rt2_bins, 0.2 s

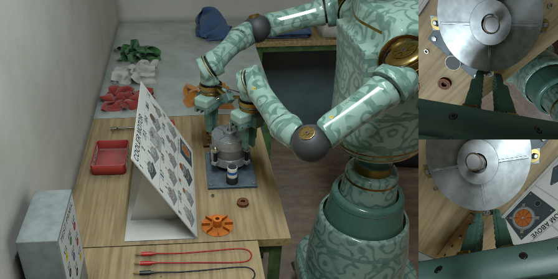R 539 -29 119, -1 1 -100, 64 77 0, 16. L 435 77 119, 1 -1 -100, -84 -54 0, 16. Base. Camera 633 1358 946, -5 -84 -53, -100 7 -1

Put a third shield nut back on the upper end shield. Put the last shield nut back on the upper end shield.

0 123 124 141 128 128 115 217 132 132 141 128 128 119 219 128 128 128
